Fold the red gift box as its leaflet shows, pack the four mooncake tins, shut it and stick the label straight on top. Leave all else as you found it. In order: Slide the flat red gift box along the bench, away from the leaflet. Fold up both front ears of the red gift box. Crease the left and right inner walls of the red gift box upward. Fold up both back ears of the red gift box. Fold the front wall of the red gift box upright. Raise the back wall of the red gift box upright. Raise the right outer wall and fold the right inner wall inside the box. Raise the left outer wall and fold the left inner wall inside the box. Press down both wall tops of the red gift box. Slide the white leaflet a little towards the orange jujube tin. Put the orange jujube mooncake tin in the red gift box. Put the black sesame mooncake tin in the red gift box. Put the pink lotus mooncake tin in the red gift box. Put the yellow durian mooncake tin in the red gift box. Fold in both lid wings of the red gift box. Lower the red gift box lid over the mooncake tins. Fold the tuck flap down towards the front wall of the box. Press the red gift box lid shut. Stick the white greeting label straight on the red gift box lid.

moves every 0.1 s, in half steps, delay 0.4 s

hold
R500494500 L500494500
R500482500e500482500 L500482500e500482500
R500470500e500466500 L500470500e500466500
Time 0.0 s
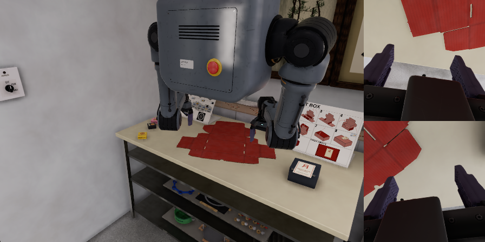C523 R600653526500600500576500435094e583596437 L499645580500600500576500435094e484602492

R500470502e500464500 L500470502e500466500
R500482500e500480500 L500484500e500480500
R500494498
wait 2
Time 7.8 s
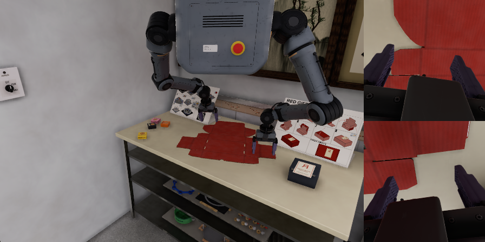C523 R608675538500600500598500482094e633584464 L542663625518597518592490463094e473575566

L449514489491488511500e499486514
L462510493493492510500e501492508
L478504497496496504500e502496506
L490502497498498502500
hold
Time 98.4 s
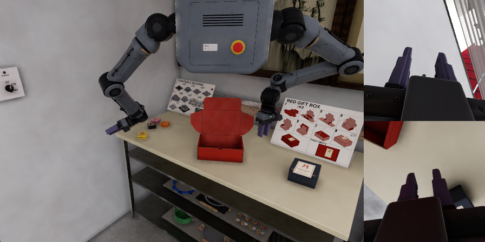C523 R600644532494600506588503547027e674547507 L388654570411539476501450413040e418570521

R423492515511504513500e466554468
R427490515509506513500e463552459
R433488516509510513500e459550453
R443486516507514511500e458548445
R453488513505516508500e454546439
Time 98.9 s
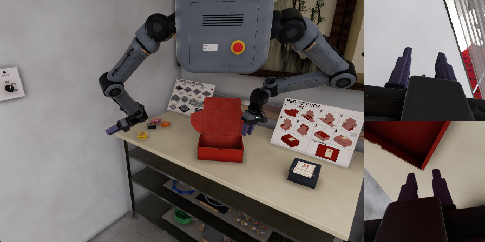C523 R579643536481597515587509548027e667560503 L388655570411539476501450413040e418570521

R465492512504520506500e452540433
R480496507500522504500e451534427
R494500502496524500500e449526424 L500500500
R508504495494526498500e449516422
R519510487490526495500e451510421
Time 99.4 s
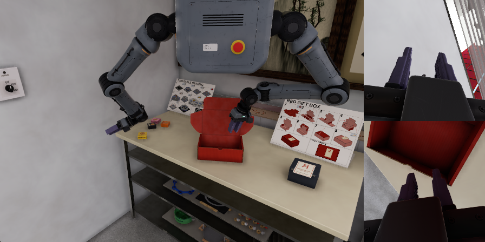C523 R563641540474594524591515538027e656574490 L388655570411539476501450413040e418570521

R530516478486526493500e451504423
R538520470484526493500e453496425
R545522461483524491500e459488429
R549522451481522491500e460484433
R550522445481522491500e464480437
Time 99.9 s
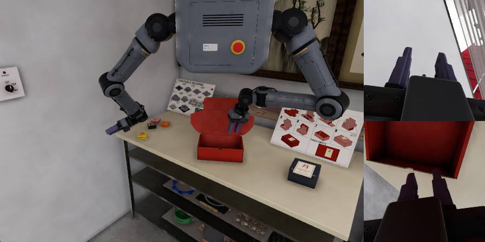C523 R564642538482596523598515514027e641580468 L388655570411539476501450413040e418570521

R548520443481520489500e468478444
R546518439481518491500e471478450
R542514441481516491500e475476458
R540512447483512491500e478478464
R531510450484510493500
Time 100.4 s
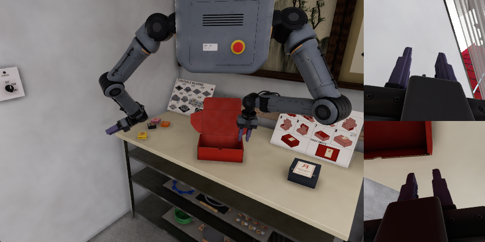C523 R577648525493599508599507490027e628577447 L388655570411540476501450413040e418570521

R527506458488508495500
R518502469490506495500
R511502479
R507502492498502498500
hold
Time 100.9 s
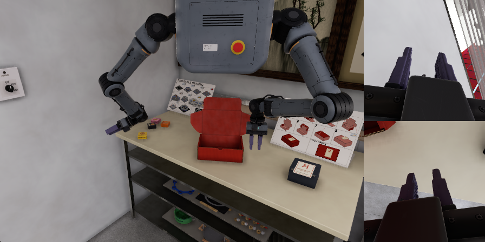C523 R588652510501600492597498477027e620571435 L388655570411539476501450413040e418570521

hold
hold
hold
R500498500
hold
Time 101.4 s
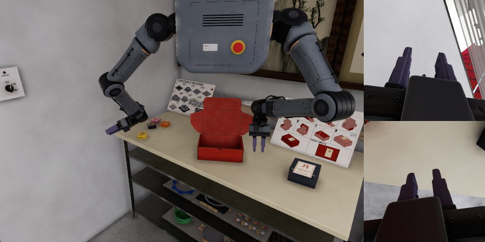C523 R590652506502599488597495475027e619569433 L388655570411539476501450413040e418570521

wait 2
B502499497
B507494489
B515487477
B524480465
B531474454
B537468445
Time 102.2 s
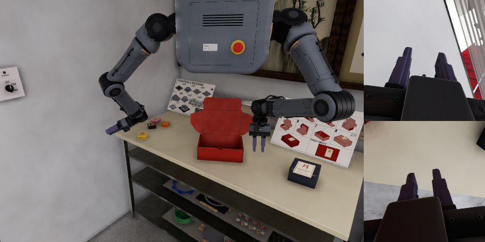C523 R590652506502599488597495475027e619569433 L388655571411539476501450413040e418570521

B541463437
B545460431
B548457427
B549456425
B548456425
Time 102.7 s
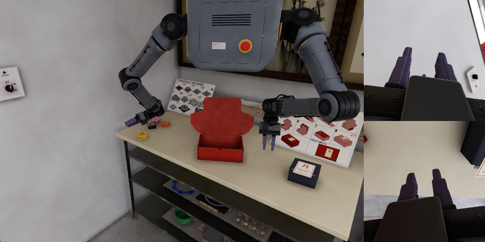C523 R606652510500599488592495461027e624569433 L415654603409539489489450414040e438570549

R500500496 B547457427
B545459431
B541463436
B536468444
B531473453
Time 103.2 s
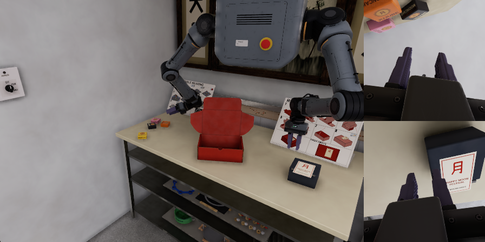C523 R637652510497599489577495437027e633569431 L480654652409539515465450421040e487570595

B524479463
B517486475
B509493487
hold
hold
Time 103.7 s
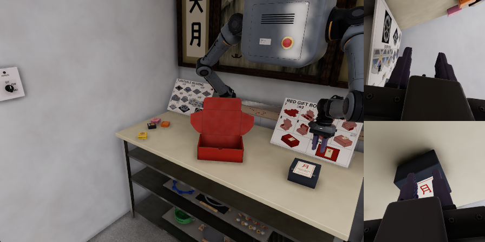C523 R663652503495599490561495421027e640569427 L542655678415539535448450431040e536570620

R498500500
hold
hold
hold
L491522517
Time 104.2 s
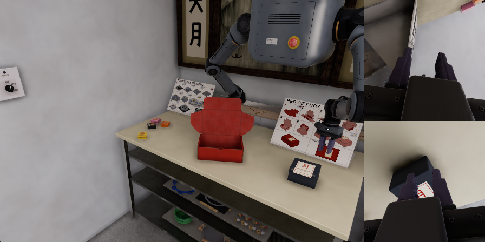C523 R667652501494599490557495418027e641569426 L556655681417539539445450433040e547570624

L482542535500502500500
L477544541
L473540536500502500495
L468532530
L464524522
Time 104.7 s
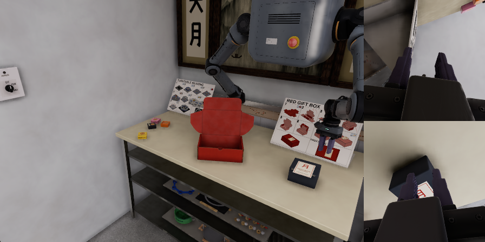C523 R668652501494599490557495418027e642569426 L555657683417539539445450433040e548571625

L469516516
L477510510
L481508509
L483508509
L490504505500500500495
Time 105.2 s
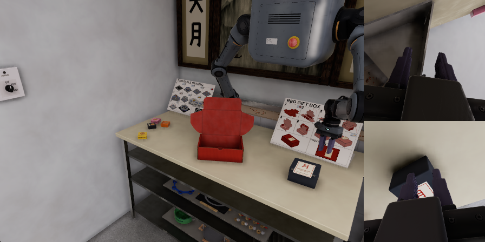C523 R668652501494599490557495418027e642569426 L547666692417539540444450434040e557574627

hold
hold
L500500498500500500495
hold
L500500500500500500495
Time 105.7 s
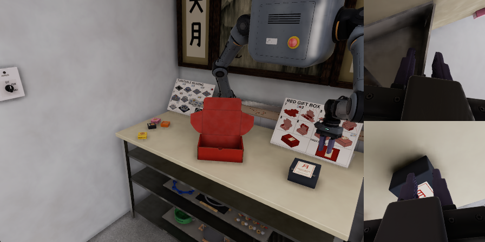C523 R668652501494599490557495418027e642569426 L542669694417539541444450434030e558574627

hold
L500500500500500500495
L500500500
L500500500500500500495
hold
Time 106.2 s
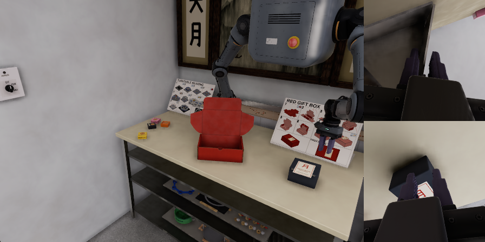C523 R668652501494599490557495418027e642569426 L542669694417539541444450434020e558574627

L500500500500500500497
hold
L500500500500500500497
hold
hold
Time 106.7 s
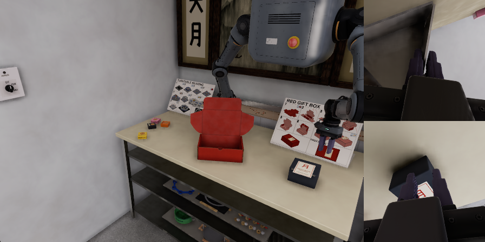C523 R668652501494599490557495418027e642569426 L542669694417539541444450434010e558574627

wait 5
L503498486
L506498472
L506500466500502500500
L506500466
L508500468500502500500
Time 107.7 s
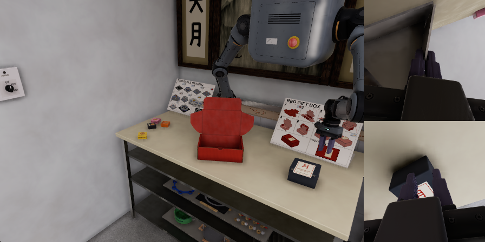C523 R668652501494599490557495418027e642569426 L542669694417539541444450434006e558574627

L508500468
L506500466500502500500
L506500466
L506500466500502500500
L506498468
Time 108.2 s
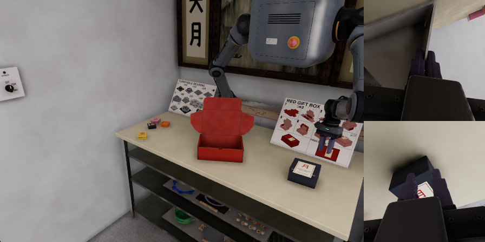C523 R668652501494599490557495418027e642569426 L544669686418539542443450435006e552573624

L506498468500502500500
L506500468
L503500480
hold
hold
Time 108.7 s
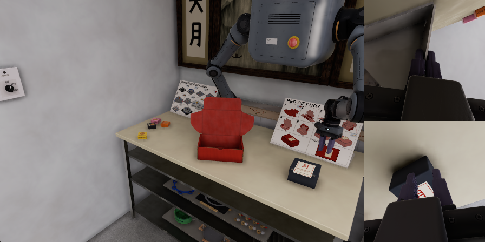C523 R668652501494599490557495418027e642569426 L546669677419540544441450436006e548573622

hold
hold
hold
L500500500500500500524
hold
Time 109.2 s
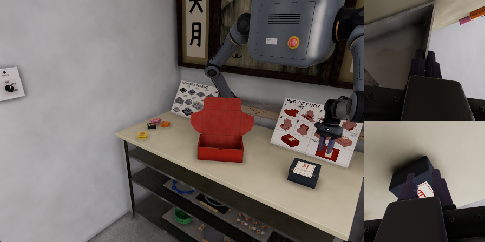C523 R668652501494599490557495418027e642569426 L547668672420540544441450437006e546572621

hold
hold
hold
hold
hold
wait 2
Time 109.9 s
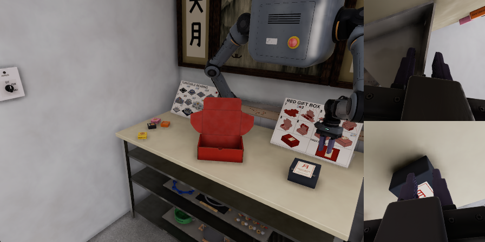C523 R668652501494599490557495418027e642569426 L546669672419540544441450437030e546572621

hold
L510496495
L525488486
L535484480
L538482478
L526476472498500496540
L507466460495498488540
L483456449491494479540
L470448442490494475540
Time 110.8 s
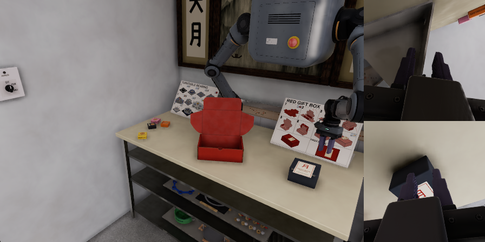C523 R668652501494599490557495418027e642569426 L551666670420540544441450437030e546572621

L466446440488494473539
L466444440488494471500
L466444438490494471500
L466444438488494469500
L469450448490494475500
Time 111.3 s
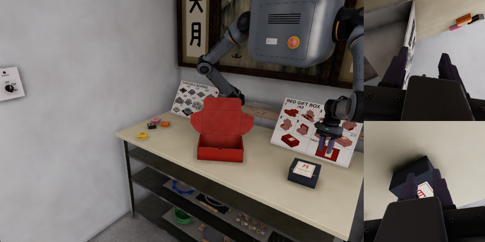C523 R668652501494599490557495418027e641569426 L552656658425553539436456438059e531565614

L480472473497496488500
L494492496
hold
hold
hold
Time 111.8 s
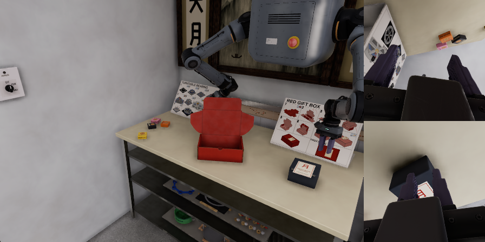C523 R667652501494599490557495418027e641569427 L543641641441576528429467438084e511552584

hold
L498502498
hold
hold
hold
B500501502
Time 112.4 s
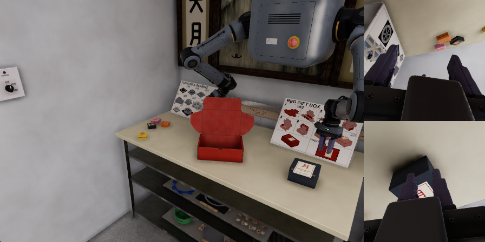C523 R668652501494599490557495418027e642569426 L542640641442576528428469438084e510551582

B501506511
B504513525
B507520539
B508526550
B509531560
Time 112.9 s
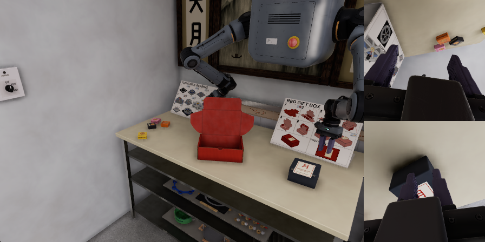C523 R668652502494599490557495418027e642569427 L541640640442576528429468437084e510551582

B510535567
B511537571
B511537572
B510535570
B509533564
